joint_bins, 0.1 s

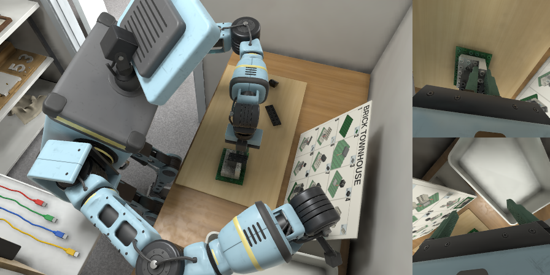R joints 133 34 -83 69 93 -106 67, 620 -268 213, -1 -1 -100, -52 -85 1, 110. L joints 126 19 -94 105 -87 86 -6, 455 29 73, 0 0 -100, 100 -2 0, 15. Torso joints 328. Base. Camera 490 -487 986, -16 51 -85, 97 23 -4

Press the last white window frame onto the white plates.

128 128 128 128 128 128 128 255 128 128 128 128 128 128 128 0 128 128 128 128
